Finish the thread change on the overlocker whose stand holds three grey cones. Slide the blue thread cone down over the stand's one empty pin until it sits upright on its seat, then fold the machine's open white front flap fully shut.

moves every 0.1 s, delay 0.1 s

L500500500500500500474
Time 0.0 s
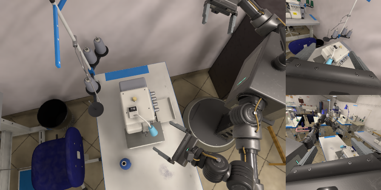C569 R572646374477524405407466514110e614677473 L518687277424534556556490582110e602706207

L498506498
L495515495499499500500
L490527490499498500500
L485539485498496500500
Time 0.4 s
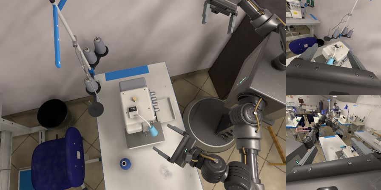C569 R572646374477524405407466514110e614677473 L516693275424535555555491583084e605709207

L482548481498496499500
L480552480498496499500e513521501
L480553480498496500500e510521502
L480553481497495500500e508520502
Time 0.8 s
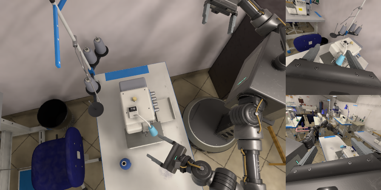C569 R572646374477524406407466514110e614677473 L508713268421537549551493586084e610717207

L480554480497495499500
L480553480498495499500
L480554480498496499500
L480554480497496500500e498520504
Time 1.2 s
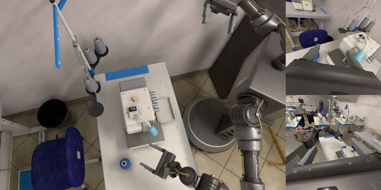C569 R572646374477524405407466514110e614677473 L499735260419539543545495589084e612723208

L480554479497495500500
L480552480498495500500
L481552480498496499500
L482549482497496499500e488516505
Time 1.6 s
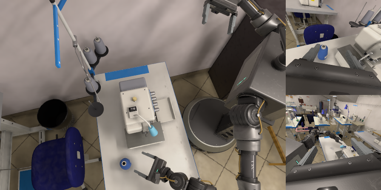C569 R572646374477524406407466514110e614677473 L491757252417541537540498592084e609729210

L485541485498496500500
L489529489499497500500
L494516494499499500500
hold
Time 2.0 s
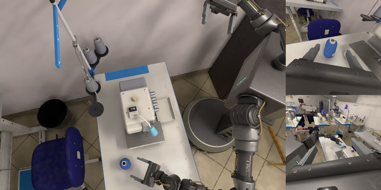C569 R572646374477524406407466514110e614677473 L486770247416542533537500593084e606734211

hold
L500499500
hold
L499501500
L494506502
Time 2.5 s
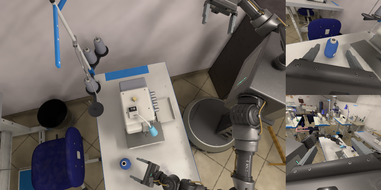C569 R572646374478524405407466514110e614677473 L486770247416542533537500593084e606734211

L488511505
L480517508
L474519510e472506506
L473517510e471505507
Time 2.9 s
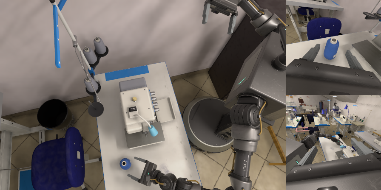C569 R573646374477524406407466514110e614677473 L480775250416542533537500593084e597735213

L475514509e474503507
L480510508e478501506
L485507506
L493503503
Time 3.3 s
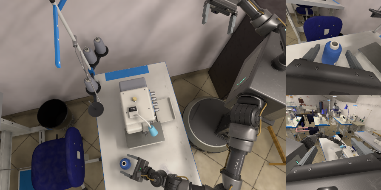C569 R572646374477524405407466514110e614678473 L470781253416542533537500593084e588736216

hold
hold
hold
L500500500500499500460
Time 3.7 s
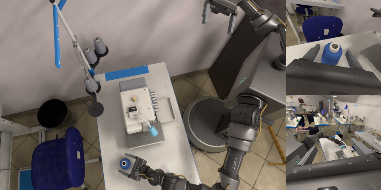C569 R572646374478524405407466514110e614677473 L469781254416542533537500593084e587736216

L500500500500499500460
L500500500500500500460
hold
L500500500500500500465
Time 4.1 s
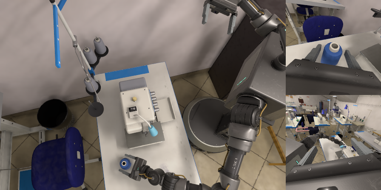C569 R572646374478524405407466514110e614678473 L469781254415542533536500593062e587736216

hold
hold
L500494501
L500484501500501500500
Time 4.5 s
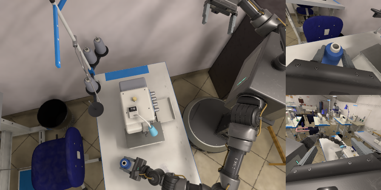C569 R572646374478524405407466514110e614678473 L469781254415542533536500593050e587736216

L495470504500503500500
L489460510500506500500e488483499
L480456518500510500500
L473457524500513501500e465465505
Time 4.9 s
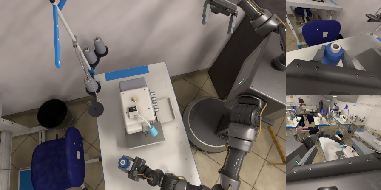C569 R573646374478524405407466514110e614677473 L466769256418542537541500591050e582729215

L470460529500514500500e460453508
L471459532500514500500e459453512
L474458533499514500500e461461516
L476457534500514501500
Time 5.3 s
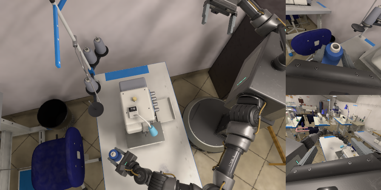C569 R572646374478524405407466514110e614678473 L455753268427542553558500581050e566711220

L476457533500513501500
L476457533500513500500
L477457532500512500500
L479456533500512501500
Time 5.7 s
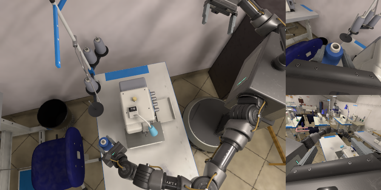C569 R572646374477524406407466514110e614678473 L445736282438542566573500568050e552700231

L481457534500512501500
L482456535500512500500
L484456536500511500500
L486456538500511501500
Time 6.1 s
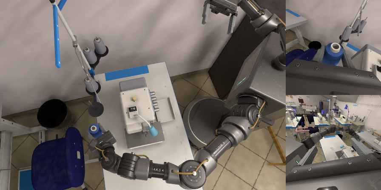C569 R572646374477524406407466514110e614677473 L438718296450542576584500555050e539689247

L489458538500510501500
L492462536500509500500
L495469530500507500500
L498477523500504500500
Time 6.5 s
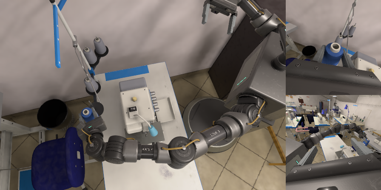C569 R572646374477524405407466514110e614677473 L434702311461542582590500543050e530681267

L499487512500502500500
L500494504
hold
hold
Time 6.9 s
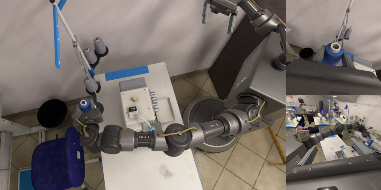C569 R572646374478524405407466514110e614677473 L433697316464542583592500540050e529680271

hold
L497499509
L492499518
L488500526
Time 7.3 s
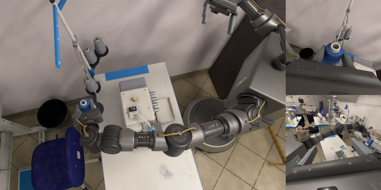C569 R572646373478524406407466514110e614677473 L432697317464542583592500540050e528680275

L486503528
L489512523500501500500
L493521515500502500500
L497527506501503501500
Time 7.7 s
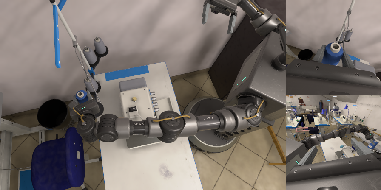C569 R572646374477524405407466514110e614677473 L428701328465543583592500539050e523686288

L499528501501503501500
L500529499
L501528500500501500500
L503529501
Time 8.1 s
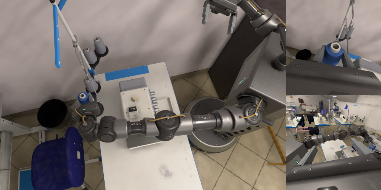C569 R572646374478524405407466514110e614677473 L427713328467542585593500536050e522693286

L503528501
L503529501
L503528501
L504527501
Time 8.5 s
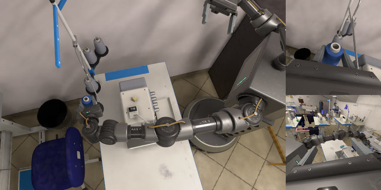C569 R572646374477524405407466514110e614677473 L428725329468542585593500536050e523698280

L503524501
L503521501
L502517501
L501513500
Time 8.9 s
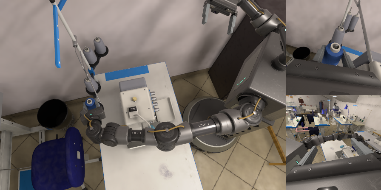C569 R572646374478524405407466514110e614677473 L429735329468542585593500536050e524702277

L501508500500501500500
L501504500
hold
hold
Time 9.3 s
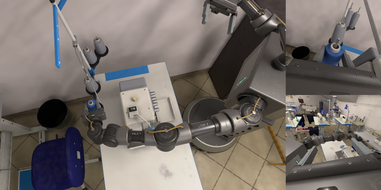C569 R572646374478524405407466514110e614677473 L429737329468542585594500535050e523704278

hold
L500500500
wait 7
R500501500500500500460 L500499500500500500520
R499510498500501499460 L500500500
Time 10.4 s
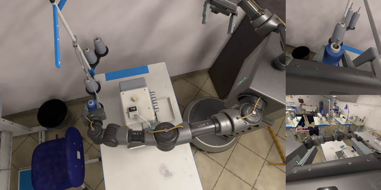C569 R572646374477524405407466514110e614678473 L429737329468542585594500535050e523704278

R498521495501503498460
R496536492502505496460
R495547490503507495460 L501499499
R494555488503508494460 L504495492
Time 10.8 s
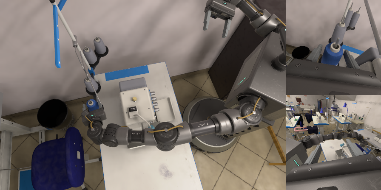C569 R571657371474526407407469518066e612685474 L429737329468542585594500535070e523704278

R494556488503508494460 L508491482
R494557487503508494460 L513486469500498501500
R495556487503509495470 L517485460500496500500
R495558487504509494500 L520485455500494500500
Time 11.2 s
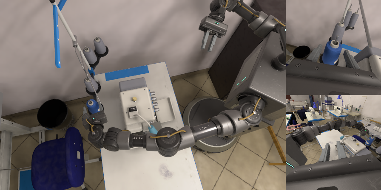C569 R568680367466532412407476528008e609696473 L432734321466542584593501537070e528699263

R494558487504508494500 L520487457500494500500
R493558488503508494500 L516491465500495500500
R494558488503509494500 L510494477500497499500
R494557489503509494500 L505497490
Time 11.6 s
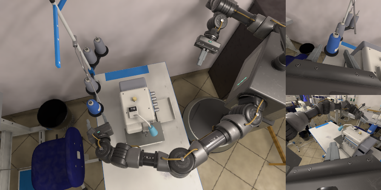C569 R566703361459539418409482538000e606708470 L439729304460542582590501544070e537696248

R494558489503509494500
R494558489503508494500 L501500500500500500500
R494557488503508494500
R494557488504508494500
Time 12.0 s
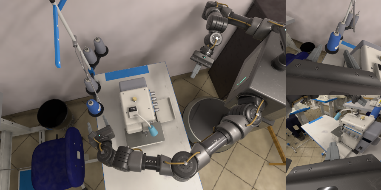C569 R563727356453546425413488548000e603721463 L440729303460542581589500545070e538696247

R494557488504509494500
R494557489503509494500
R495557489503509494500
R495557489503508495500
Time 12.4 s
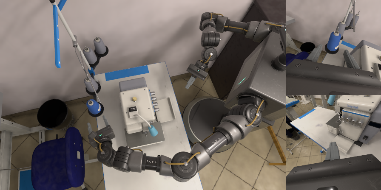C569 R560750351449553433418494557000e602735455 L440729303459542581589500545070e538696247

R495557488503508495500
R495558488503509494500
R495557489503509494500
R495557489503508494500
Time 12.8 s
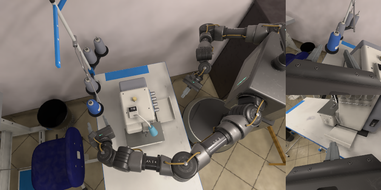C569 R558774346446560442425497567000e605751447 L440729303460542581589500545070e538696247

R493555488503508495500
R488546484503507496500
R484533482502505497500
R483519482
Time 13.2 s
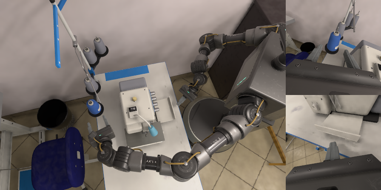C569 R554794341445566450432500574000e608760437 L440729303459542581589500545070e538696247

R485509485
R490502492
hold
R500499500
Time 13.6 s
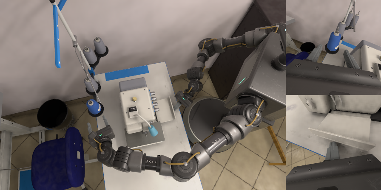C569 R549799336445567451433500574000e606760432 L440729303460542581589500545070e538696247

hold
hold
hold
R497491498
R493481497
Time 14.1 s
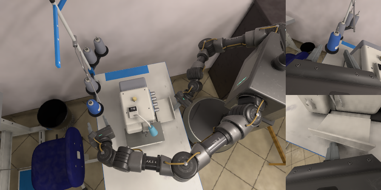C569 R549798336445567451433500574000e606759432 L440729303460542581589500545070e538696247

R489473496
R485470496
R480469495
R477471495e486479486
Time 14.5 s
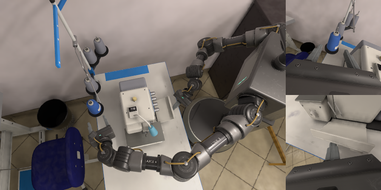C569 R544788334445567450433500574000e600752429 L440729303459542581589500545070e538696247

R474475494e487480484
R473480494
R472484494
R475489495
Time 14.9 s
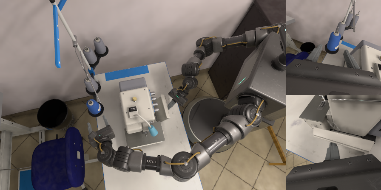C569 R534778332445567450433500574000e596744423 L440729303459542581589500545070e538696247

R480493496
R485495497
R487497498
R490498498
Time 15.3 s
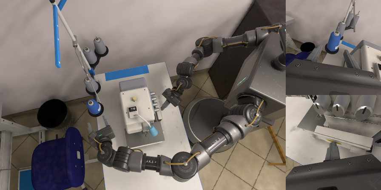C569 R526776330445567450433500574000e593740419 L440729303459542581589500545070e538696247

R501499501
R511499503
R512500503
hold
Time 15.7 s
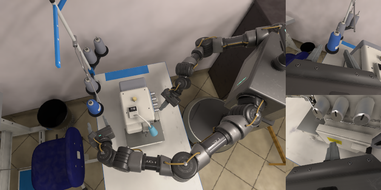C569 R526775331445567451433500574000e594741420 L440729303460542581589500545070e538696247

hold
R500500500
hold
R503497503500500500540
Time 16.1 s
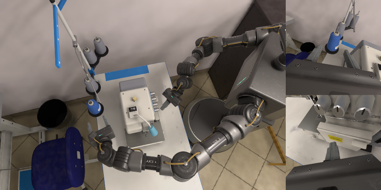C569 R527775331445567451433500574000e594741420 L440729303460542581589500545070e538696247

R508493506500500500540
R515487511500500500540
R522481516500500500540
R526477518500500500540
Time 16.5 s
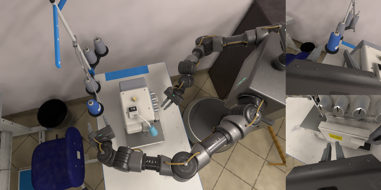C569 R531772334445567451433500575029e594740425 L440729303460542581590500545070e538696247

R527477519500500500534
R523480516
R517486513e498486514
R510492507e497484510
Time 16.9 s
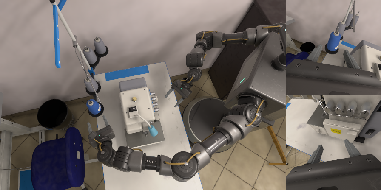C569 R541763340444567450433500575070e594737432 L440729303460542581590500545070e538696247

hold
R501499500 L500500500
hold
hold
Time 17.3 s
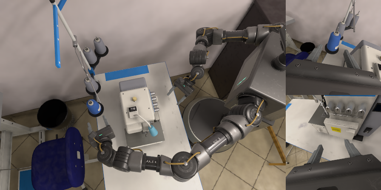C569 R543762342445567450433500575070e594734433 L440729303460542581589500545070e538696247

hold
hold
hold
hold
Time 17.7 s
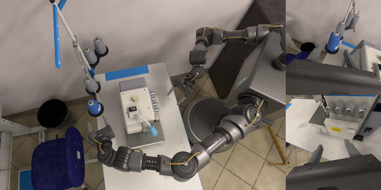C569 R543762341445567450433500574070e594734433 L440729303460542581589500545070e538696247

hold
hold
hold
hold
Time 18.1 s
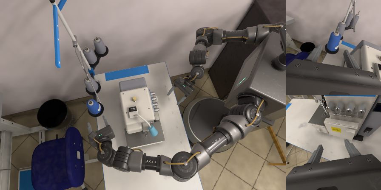C569 R543762341445567450433500574070e594734433 L440729303460542581589500545070e538696247

done
